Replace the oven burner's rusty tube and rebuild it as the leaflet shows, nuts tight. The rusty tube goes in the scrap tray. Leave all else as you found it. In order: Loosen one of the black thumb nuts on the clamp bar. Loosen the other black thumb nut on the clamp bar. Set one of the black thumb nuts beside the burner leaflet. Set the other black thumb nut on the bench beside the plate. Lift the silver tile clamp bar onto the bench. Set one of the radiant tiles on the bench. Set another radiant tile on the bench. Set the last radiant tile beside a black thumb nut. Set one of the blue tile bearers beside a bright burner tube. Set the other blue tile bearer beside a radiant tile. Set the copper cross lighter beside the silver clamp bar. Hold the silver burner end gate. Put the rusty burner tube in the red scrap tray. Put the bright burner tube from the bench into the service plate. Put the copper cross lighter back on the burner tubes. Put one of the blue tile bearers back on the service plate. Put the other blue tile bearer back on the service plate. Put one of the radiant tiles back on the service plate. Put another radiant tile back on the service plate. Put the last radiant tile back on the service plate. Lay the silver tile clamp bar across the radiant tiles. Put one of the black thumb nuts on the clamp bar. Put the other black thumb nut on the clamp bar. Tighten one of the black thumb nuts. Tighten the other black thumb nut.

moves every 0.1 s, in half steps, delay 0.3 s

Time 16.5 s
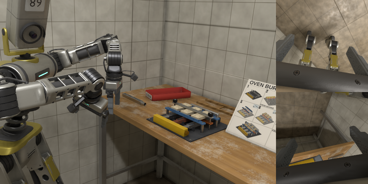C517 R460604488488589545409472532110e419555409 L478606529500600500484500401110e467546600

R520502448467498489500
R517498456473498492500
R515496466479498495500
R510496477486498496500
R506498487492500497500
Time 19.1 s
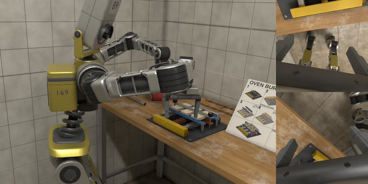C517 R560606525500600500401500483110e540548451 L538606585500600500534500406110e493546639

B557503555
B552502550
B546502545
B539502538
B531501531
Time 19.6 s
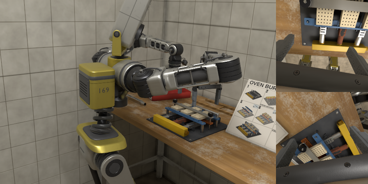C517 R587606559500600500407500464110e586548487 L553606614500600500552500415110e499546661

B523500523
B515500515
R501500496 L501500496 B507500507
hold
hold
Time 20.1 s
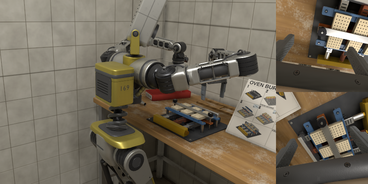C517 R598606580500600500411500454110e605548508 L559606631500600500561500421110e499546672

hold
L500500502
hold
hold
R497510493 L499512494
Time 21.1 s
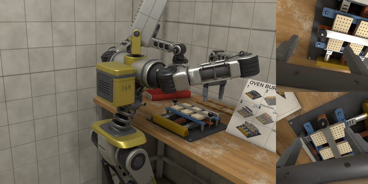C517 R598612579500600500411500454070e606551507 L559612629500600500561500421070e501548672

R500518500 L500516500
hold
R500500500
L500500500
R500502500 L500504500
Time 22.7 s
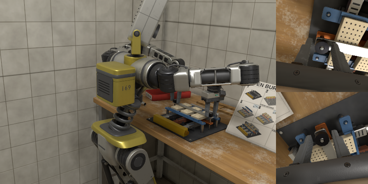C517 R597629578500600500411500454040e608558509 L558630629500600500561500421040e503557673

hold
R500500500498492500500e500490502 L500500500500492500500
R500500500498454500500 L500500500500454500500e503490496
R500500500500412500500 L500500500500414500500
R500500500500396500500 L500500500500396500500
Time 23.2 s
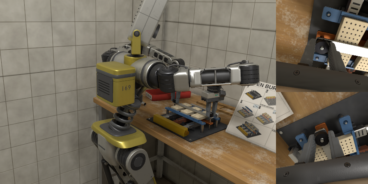C517 R597629578500600500412500452026e608557509 L558630629500600500563500422027e503557673

R500500500500394500500 L500500500500392502500
R500500500500392500500e500500500 L500500500500392502500e503488496
R500500500500392500500 L500500500500392500500
R498500500500392502500 L500500500500392500500
R498500500500392502500 L500500500500392500500
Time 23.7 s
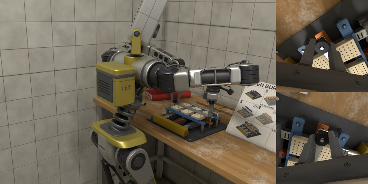C517 R597629578500600500487500401026e608558509 L558630629500600500600500505027e504555672

R500500500500392500500e500498500 L500500500500392500500e503488494
R500500500500392500500 L500500500500392502500
R500500500500392500500 L500500500500392502500
R500500500500400500500 L498500500500400500500
R500500500500438500500 L498500500500438500500
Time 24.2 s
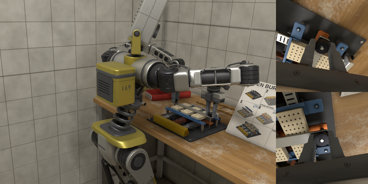C517 R597629578500600500579500438026e608559509 L558630629500600500547500589027e504552671

R500500498500478500500
L500500500500496500500
hold
hold
R500500500500500500511 L498500500500502500510
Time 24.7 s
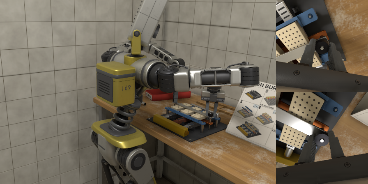C517 R597629578500600500598500483026e608560508 L558629629500600500500500600027e504551671

hold
hold
R500500500
R500500500500508500500 L502500500500504500500
R500500500500546500500e500492502 L502500500500528500500e500494498
R500500500500586500500 L500500500500554500500
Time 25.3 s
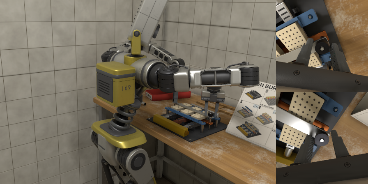C517 R597629578500600500599500483037e608560508 L558630629500600500500500600037e504551671

R500500500500602500500 L500500500500564500500
R500500500500604500500 L500500500500566500500
R500500500500604500500e499496504 L500500500500568500500
R500500500500606500500 L500500500500568500500
R500500500500606500500 L500500500500566500500
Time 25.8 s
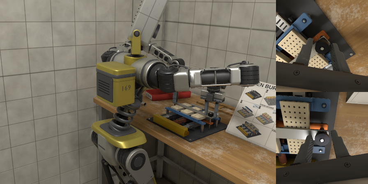C517 R597629578500600500569500427037e608559509 L558630629500600500540500592037e504552671

R500500500500604500500e500496502 L500500500500566500500
R500500500500604500500 L500500500500566500500
R500500500500606500500 L500500500500566500500
R500500498500606500500e498492498 L500500500500568500500
R500500500500604500500 L500500500500568500500
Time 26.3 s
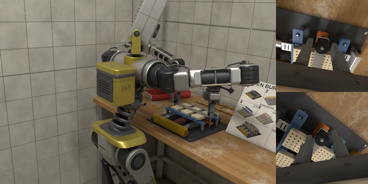C517 R597629578500600500475500403037e608558509 L558629629500600500587500549037e504554672

R498500502500604500500 L500500500500566500500e500500500
R500500500500606498500 L500500500500566500500
R502500500500606498500 L500500500500566500500
R500500500500604500500 L500500500500566500500
R500500500500604500500e500496502 L500500500500568500500
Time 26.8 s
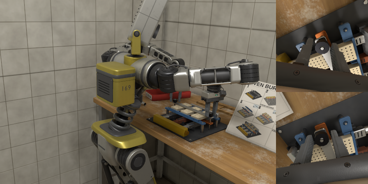C517 R597629578500600500405500470037e608557509 L558629629500600500599500487037e504555672

R500500500500606500500 L500500500500568500500
R500498500500606500500 L500500500500566500500
R500500500500606500500e498490498 L500500500500566500500
R500500500500604500500 L500500500500566500500e500502500
R500500500500604500500 L500500500500566500500
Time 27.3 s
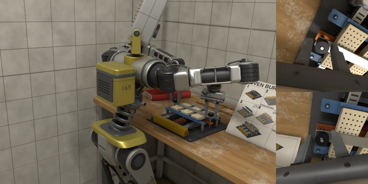C517 R597629578500600500424500564037e608557509 L558629629500600500571500430037e503557673

R500500500500606500500 L500500500500568500500
R500500500500606500500 L500502500500568500500
R500500500498604500500 L500500500500566500500
R500500500498604500500e499494504 L500500500500566500500e502498498
R500500500500606500500 L500500500500566500500
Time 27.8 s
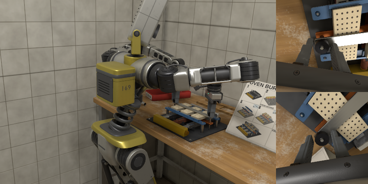C517 R597629578500600500514500599037e607555509 L558630629500600500515500401037e503558673

R500500500500598500500 L500500500500562500500
R498500500500560500500 L500500500500538500500
R500500500
R500500500500502500500 L500500500500502500500
R500500500500500500463 L500500500500500500463
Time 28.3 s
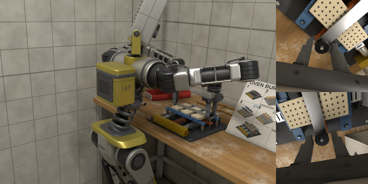C517 R597629578500600500588500547037e607555510 L558630629500600500457500410037e503559673

hold
hold
hold
hold
hold
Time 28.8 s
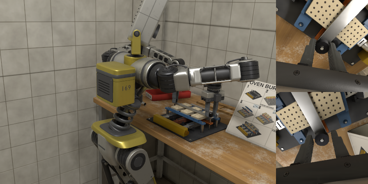C517 R597629578500600500590500544037e607555510 L558630629500600500455500411027e503559673

hold
hold
R500500500500492500500 L500500500500492500500
R500500500500454500500e500496502 L500500500500454500500
R500500500500414500500 L500500500500414500500
R500500500500396500500 L500500500500396500500
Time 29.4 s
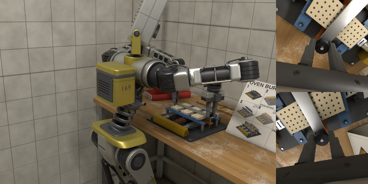C517 R597629578500600500589500545027e607555510 L558630629500600500455500411027e503559673

R500500500500392500500 L500500500500392500500e503490496
R500500500500392500500 L500500500500392500500
R500500500500392500500e500502500 L500500500500392500500
R500500500500390500500 L500500500500392502500
R500500500500390500500 L500500500500392502500
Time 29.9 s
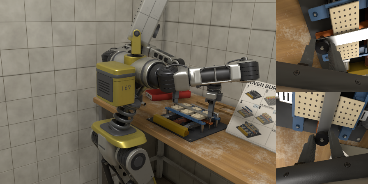C517 R597629578500600500525500597027e607556509 L558630629500600500538500408027e503557673

R500500500500392500500e500500500 L500500500500392500500e503488496
R500500500500392500500 L500500500500390500500
R500500500500392500500 L500500500500390500500
R500500500500392500500 L500500500500392500500
R500500500500392500500e500498500 L500500500500392502500e503486494
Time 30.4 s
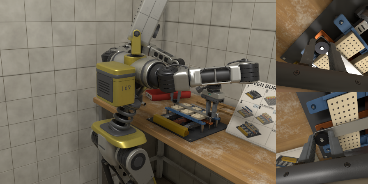C517 R597629578500600500429500570027e607556509 L558629629500600500599500486027e504555672

R500500500500392500500 L500500500500392502500
R500500500500392500500 L500500500500392502500
R500500500498392500500 L500500500500392502500
R500500500498392500500e500498500 L500500500500392500500
R500500500500392502500 L500500500500392500500e503482492
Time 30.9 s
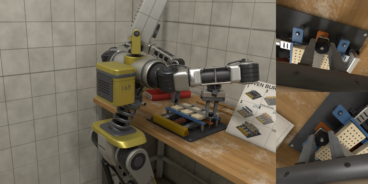C517 R597629578500600500403500475027e608557509 L558629629500600500562500578027e504552671

R500500500500390502500 L500500500500392500500
R500500500500390500500 L500500500500392500500
R500500500500392500500 L500500500500392500500
R500500500500392500500e500500502 L500500500500392500500
R500500500500392500500 L500500500500390500500
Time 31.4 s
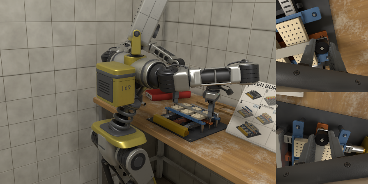C517 R597629578500600500473500404027e608558509 L558629629500600500465500593027e504549670

R500500500500392500500 L500500500500390500500e504480490
R500500500498392500500 L500500500500392500500
R500500500498392500500 L500500500500392500500
R500500500500392500500e500500502 L500500500500392500500
R500500500500398500500 L500500500500400500500
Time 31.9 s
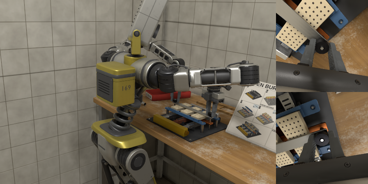C517 R597629578500600500569500428027e608559509 L558629629500600500401500516027e505545668

R500500500500436500500 L500500500500438500500
L500500500500478500500
hold
hold
R500500500500500500510 L500500500500500500510
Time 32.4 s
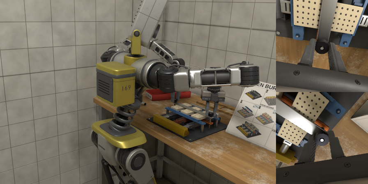C517 R597629578500600500600500499027e608559509 L558629629500600500419500441027e506542666

hold
hold
hold
R500500500500508500500 L500500500500508500500
R500500500500546500500 L500500500500546500500
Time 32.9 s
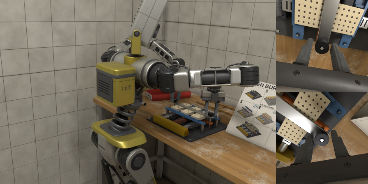C517 R597629578500600500600500499037e608559509 L558629629500600500420500441037e506542666

R500500500500586500500e499496504 L500500500500588500500
R500500500500604500500 L500500500500606500500
R500500500500608500500 L500500500500608500500
R500500498500610500500e498492502 L500500500500608500500
R500500500500608500500 L500500500500608500500e497510506
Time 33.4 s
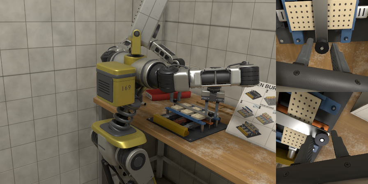C517 R597629578500600500590500456037e608559509 L558629629500600500402500482037e505545668

R500500500500608500500 L498500500500608500500
R500500500500608500500 L500500500500608500500
R500500500500608500500 L500500500500608500500
R500500500500608500500 L500500500500608500500
R500500500500608500500 L500500500500608500500e500508502
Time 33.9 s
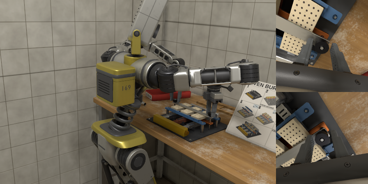C517 R597629578500600500507500400037e608557509 L558629629500600500434500576037e504549670

R500500500500608500500 L500500500500608500500
R500500500500608500500e499494504 L500500500500608500500
R500500500500608500500 L500500500500608500500
R500500500500608498500 L500500500500608500500
R500500500500608500500e498492502 L500502500500608500500
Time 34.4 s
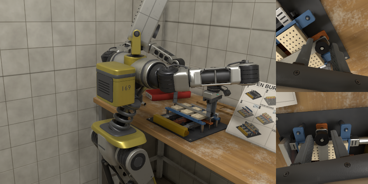C517 R597629578500600500418500443037e608557509 L558629629500600500532500595037e504552671

R500500500500608500500 L500500500498608500500e498506502
R500500500500608500500 L500500500500608500500
R500500500500608500500 L502500500500608500500
R500500500500610500500 L500500500500608500500
R500500500500610500500 L500500500500608500500
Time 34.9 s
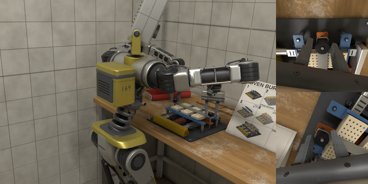C517 R597629578500600500409500542037e607556509 L558629629500600500598500521037e504554672

R500500500498608500500 L500500500500608500500e500502500
R500500500498608500500e499492504 L500500500500608500500
R500500500500608500500 L500500500500608500500
R500500500500608500500 L500500500500608500500
R500500500500608500500e499496504 L500500500500608500500
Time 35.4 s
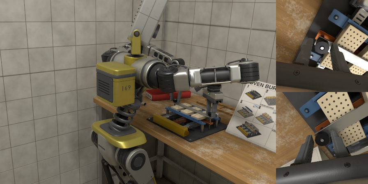C517 R597629578500600500490500600037e607555510 L558629629500600500568500426037e503556673

R500500500500608500500 L500500500500608500500
R500500500500600500500 L500500500500602500500
R500500500500562500500 L500500500500562500500
R500500500 L500500500500520500500
hold
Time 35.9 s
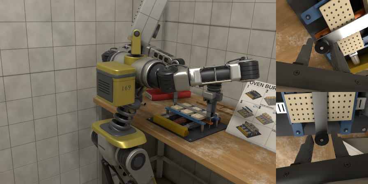C517 R597629578500600500580500560037e607555509 L558629629500600500472500404037e503559673

R500500500500500500463 L500500500500500500463
hold
R500500500
hold
R500500500500492500500 L500500500500492500500
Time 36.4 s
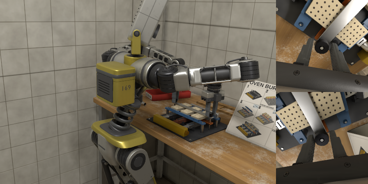C517 R597629578500600500590500544027e607555509 L558629629500600500454500411027e503559673

R500500500500454500500e499494504 L500500500500454500500e500492498
R500500500500414500500 L500500500500414500500
R500500500500396500500 L500500500500396500500
R500500500500392500500 L500500500500392500500
R500500500500390500500 L500500500500390500500e503490496
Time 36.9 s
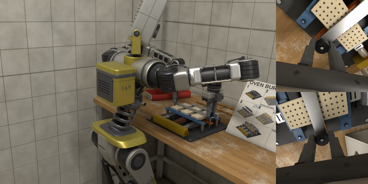C517 R597629578500600500570500572026e607554510 L558629629500600500487500401027e503558673

R500500500500392500500 L500500500500392500500
R500500500500392500500e500498502 L500500500500392500500
R500500500500392500500 L500500500500392500500
R500500500500392500500 L500500500500392500500e503490496
R500500500500392500500 L500500500500392502500
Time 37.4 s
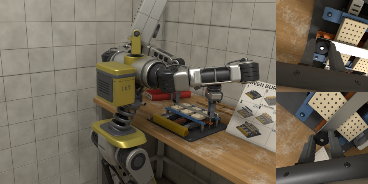C517 R597629578500600500474500596026e607556509 L558629629500600500579500439027e503556673

R500500500500392500500 L500500500500392502500
R500500500500392500500e500500500 L500500500500390500500e501490496
R500500500500390500500 L500500500500390500500
R500500500500390500500 L500500500500392500500
R500500500500392500500 L500500500500392500500e503490496
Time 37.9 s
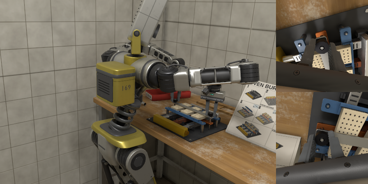C517 R597629578500600500404500527026e607557509 L558629629500600500593500537027e504554672

R500500500500392500500 L500500500500392500500
R500500500500392500500e500500500 L500500500500392500500
R500500500500392500500 L500500500500392500500e503486494
R500500500500392500500 L500500500500392500500
R500500500500392500500 L500500500500392500500
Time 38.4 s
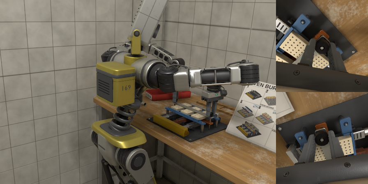C517 R597629578500600500428500430026e608558509 L558629629500600500515500599027e504551671

R500500500500392500500 L500500500500392500500e501486494
R500500500500392500500e499500504 L500500500500392500500
R500500500498390500500 L500500500500392500500
R500500500498390500500 L500500500500392500500
R500500500500392500500e500502502 L500500500500390500500
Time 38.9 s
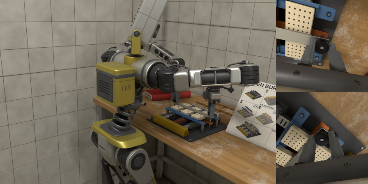C517 R597629578500600500524500403026e608558509 L558629629500600500423500564027e505547669

R500500500500392500500 L500500500500390500500
R500500500500392500500 L500500500500392500500e504480488
R500500500500400500500 L500500500500400500500
R500500500500438500500 L500500500500438500500
R500500500500478500500 L500500500500478500500
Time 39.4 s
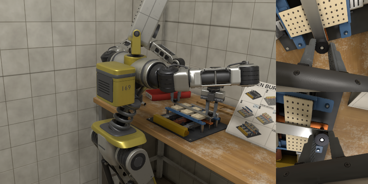C517 R597629578500600500596500471026e608559508 L558629629500600500406500465027e505543667

hold
hold
R500500500500500500510 L500500500500502500510
hold
L500500500500500500500
hold
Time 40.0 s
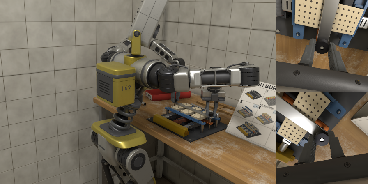C517 R597629578500600500600500499031e608560508 L558629629500600500419500441029e506542666

R500500500500508500500 L500500500500508500500
R500500500500546500500e499494506 L500500500500546500500
R500500500500588500500 L500500500500586500500
R500500500500606500500 L500502500500604500500
R500500500500608500500e499496504 L500502500500608500500
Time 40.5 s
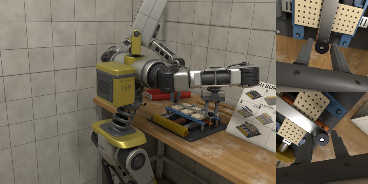C517 R597629578500600500599500484036e608559508 L558629629500600500411500454037e505543667

R500500500500608500500 L500500500500608500500
R500500500500608500500 L500500500500608500500
R500500500500608500500e500494502 L498500500500608500500e497510506
R500500500500608500500 L500500500498608500500
R500500500500608500500 L500500500500608500500
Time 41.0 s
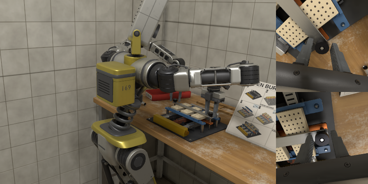C517 R597629578500600500547500412036e608559509 L558629629500600500409500542037e505548669

R500500500500608500500 L500500500500608500500
R500500500500608500500e498494502 L500500500500608500500e497510506
R500500500500608500500 L500500502500608500500
R500500500500608500500 L500500500500608500500
R500500500500608500500 L500500500500608500500e497506504
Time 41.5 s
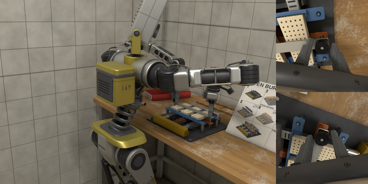C517 R597629578500600500448500415036e608558509 L558629629500600500491500600037e504551671

R500500500500608498500 L500500500498608500500
R500500500500608498500e499494504 L500500500498608500500
R500500500500608500500 L500500500500608500500
R500500500500608500500e498490500 L500500500500610500500
R500500500500608500500 L500502498500610500500e500504500
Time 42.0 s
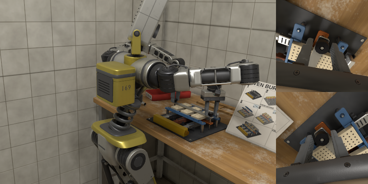C517 R597629578500600500400500502036e608557509 L558629629500600499581500559037e503554672

R500498500500608500500 L500500500500608500500
R500500500500608500500 L500498500500608500500
R500502500500608500500 L500500500500608500500
R500500500500608500500 L500502500500608500500
R500498500500608500500e500492502 L500500500500608500500e498504502
